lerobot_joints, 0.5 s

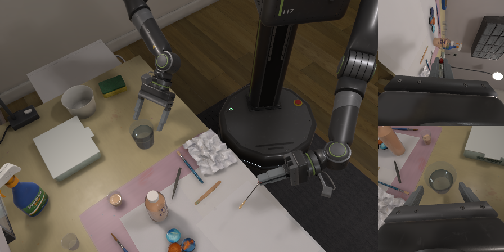R joints -31 76 122 13 -56 85, 379 -561 829, 59 -42 -68, -58 -81 0, 88. L joints 59 -16 26 78 -55 -4, 646 -235 868, 13 -97 -22, -1 -22 97, 9. Torso joints 641. Camera 1043 -421 1709, -58 0 -81, 8 100 -6
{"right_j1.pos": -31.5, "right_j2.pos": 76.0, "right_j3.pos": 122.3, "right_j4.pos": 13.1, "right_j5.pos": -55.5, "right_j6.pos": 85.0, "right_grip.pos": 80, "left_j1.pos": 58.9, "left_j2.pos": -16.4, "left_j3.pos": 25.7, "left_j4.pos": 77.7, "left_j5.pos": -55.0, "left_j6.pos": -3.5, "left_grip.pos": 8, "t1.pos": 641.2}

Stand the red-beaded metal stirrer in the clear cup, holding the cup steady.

{"right_j1.pos": -22.3, "right_j2.pos": 64.9, "right_j3.pos": 111.9, "right_j4.pos": 15.4, "right_j5.pos": -53.3, "right_j6.pos": 69.6, "right_grip.pos": 77, "left_j1.pos": 58.8, "left_j2.pos": -16.4, "left_j3.pos": 25.8, "left_j4.pos": 77.7, "left_j5.pos": -55.0, "left_j6.pos": -3.5, "left_grip.pos": 5, "t1.pos": 641.3}
